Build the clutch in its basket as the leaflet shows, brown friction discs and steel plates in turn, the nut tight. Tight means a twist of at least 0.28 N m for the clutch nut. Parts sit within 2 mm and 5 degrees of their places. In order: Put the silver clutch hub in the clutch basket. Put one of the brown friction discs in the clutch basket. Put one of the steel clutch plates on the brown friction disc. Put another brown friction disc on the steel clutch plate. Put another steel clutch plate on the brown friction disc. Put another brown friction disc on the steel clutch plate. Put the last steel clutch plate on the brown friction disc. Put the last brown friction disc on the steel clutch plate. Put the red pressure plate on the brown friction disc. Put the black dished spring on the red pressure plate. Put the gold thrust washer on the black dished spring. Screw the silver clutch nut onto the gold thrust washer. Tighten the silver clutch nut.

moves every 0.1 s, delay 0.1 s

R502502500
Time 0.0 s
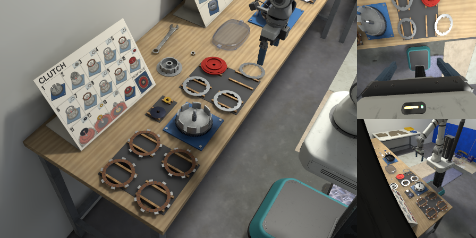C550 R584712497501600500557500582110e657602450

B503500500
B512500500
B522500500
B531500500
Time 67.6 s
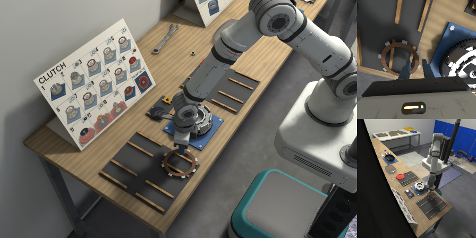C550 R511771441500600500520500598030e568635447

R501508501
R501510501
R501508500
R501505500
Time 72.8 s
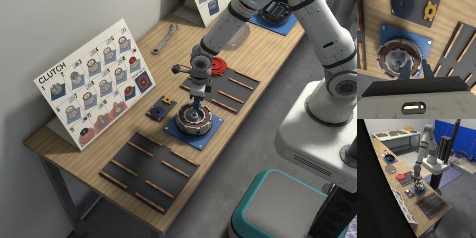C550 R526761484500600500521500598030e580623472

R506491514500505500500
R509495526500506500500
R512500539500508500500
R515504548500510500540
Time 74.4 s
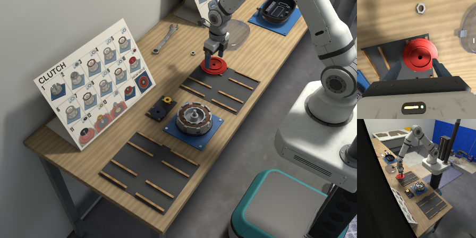C550 R547767549500600500566500575084e590630508

hold
R502501502
hold
hold
R501506498
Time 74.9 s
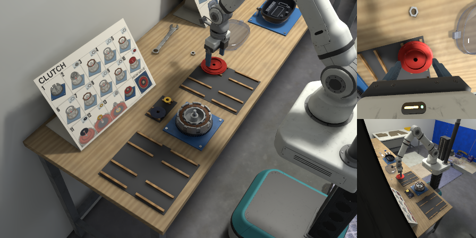C550 R548767552500600500567500574084e591631511

R501511496
R501514496
R501512498
R501508499
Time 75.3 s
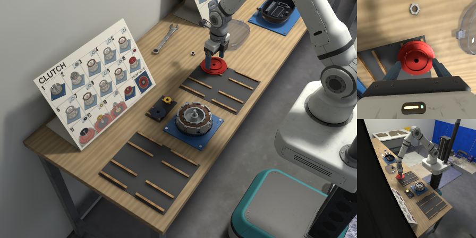C550 R548771551500600500567500574084e589633512

R501504500
hold
hold
R502500500500500500460
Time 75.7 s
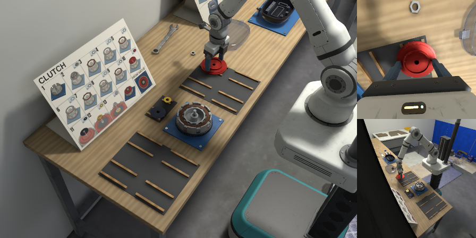C550 R548773551500600500567500574084e588634512

R502500500500500500460
R502500499500500500460
R501501499500500500460
R501501500500500500460
R501501500500500501490
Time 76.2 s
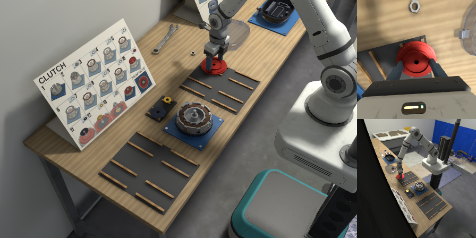C550 R548773551500600500567500574071e588634512

R501501500500500501490
R501501500500500500490
hold
hold
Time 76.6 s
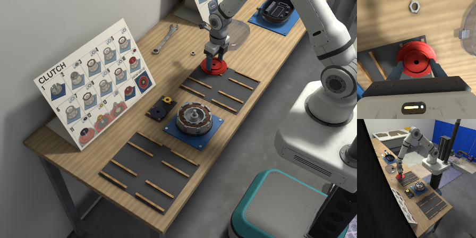C550 R548773551500600500567500574071e588634512

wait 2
R501494500500499500500
R501485498500497500500
R499473491500494500500
R497465482500492501500
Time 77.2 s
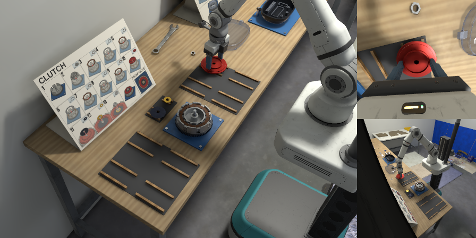C550 R548770551500600500566500575071e589633511

R493466469500491500500
R490474456500490500500
R487484448500489500500
R486490446500489500500
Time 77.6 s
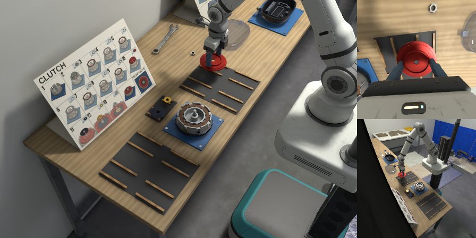C550 R544757539500600501556500583071e593623500

R486494445499490500500
R486495445499490500500
R486496445499489500500
R487495445500489500500
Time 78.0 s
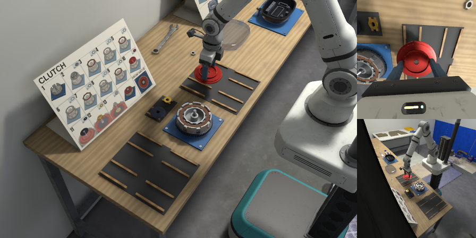C550 R537754517500600501542499591071e591619487

R486495444500489501500
R486495444499489501500
R487496446499490500500
R488496450499491500500
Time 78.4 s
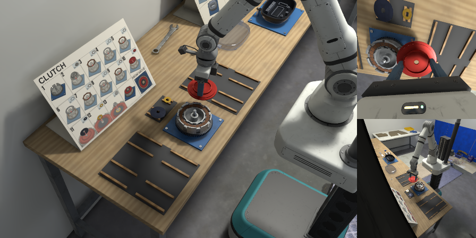C550 R530752494500600501527499596071e589618475

R489497456500492500500
R491497464500493500500
R494498475499495500500
R497499484499497500500
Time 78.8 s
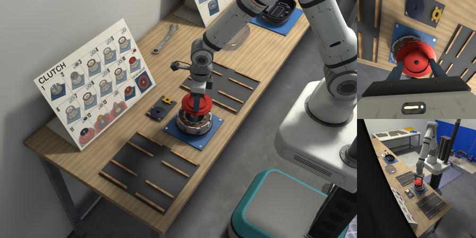C550 R524750476500600501515499599071e587618466

R499499493
hold
hold
R502500500
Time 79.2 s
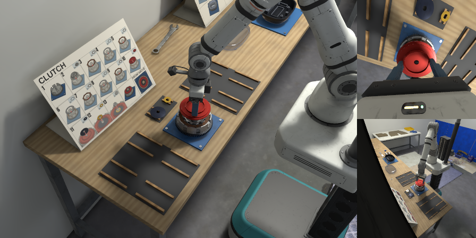C550 R523750472500600500513500599071e587618465

hold
R502503500
R502505500
R501507500
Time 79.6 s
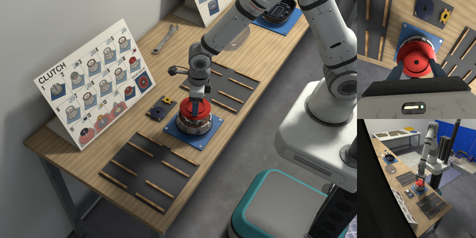C550 R523750472500600500513500599071e586618465

R501507500
R502508500
R502509500
R502513500
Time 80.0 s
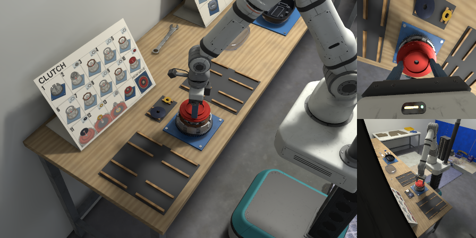C550 R523753472500600500513500599071e584620465

R501516500
R502515500
R502511499
R502506499
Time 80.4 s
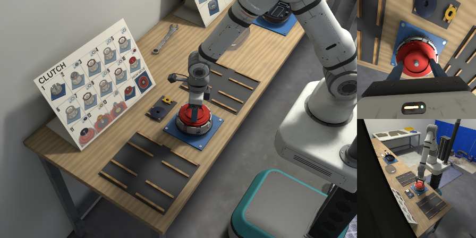C550 R523759472500600500513500599071e580623465

R501503499500500501510
hold
R502502500
hold
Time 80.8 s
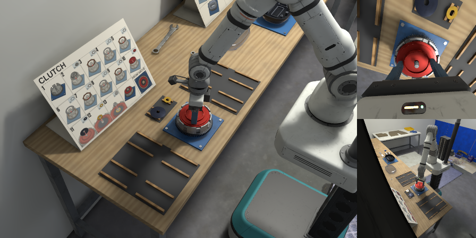C550 R523761472499600500513500599078e579623465

R502501500
hold
hold
R502495500
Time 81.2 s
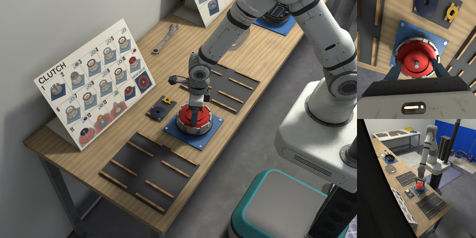C550 R523761472499600500513500599081e579623465

R501488500
R496480502
R489478504500500500491
R477488509
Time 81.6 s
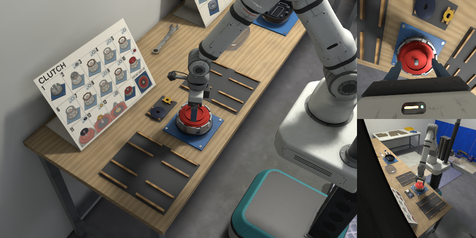C550 R521754473499600500513500599081e583621465

R467502513
R461517516
R460524516
R462527515
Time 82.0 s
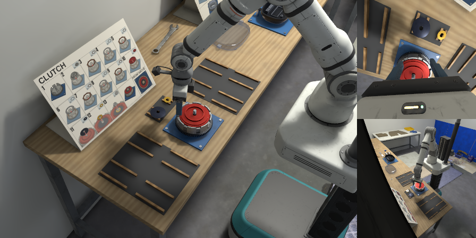C550 R508757479500600500513500599072e576626468

R465526514
R471523512
R478518509
R485512506
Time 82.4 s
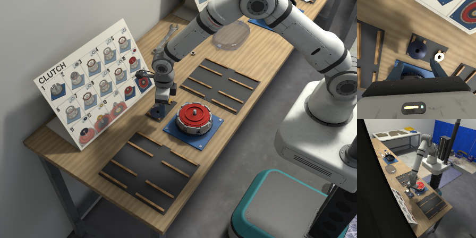C550 R494767485500600500513500599072e564639472

R490507504
R496504502
hold
hold
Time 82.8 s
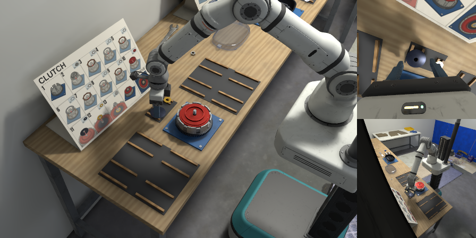C550 R489770486500600500513500599072e560645473

hold
R501506499
R500511499
R499513499
